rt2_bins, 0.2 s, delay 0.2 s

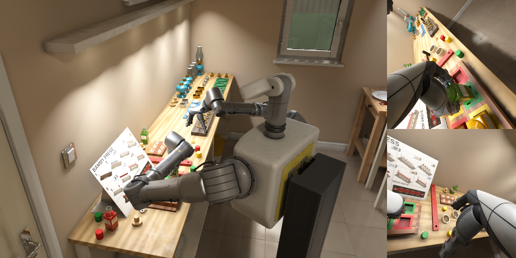R 626 -253 1149, 0 0 -100, 100 0 0, 104, tips 9 -10 133, 25 112 135, 7 113 135, -11 113 131. L 614 -63 972, 6 28 -96, -53 82 21, 40, tips 14 -22 134, 26 -78 135, 7 -78 136, -11 -47 60. Base. Camera -333 807 1915, 60 -65 -48, -74 -68 0

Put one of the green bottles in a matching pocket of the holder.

0 128 128 128 128 128 128 0 128 128 128 128 128 128 128 128 128 128 128 128 127 129 124 125 123 128 193 128 127 128 128 128 128 128 128 128 128 128 128 128 128 128
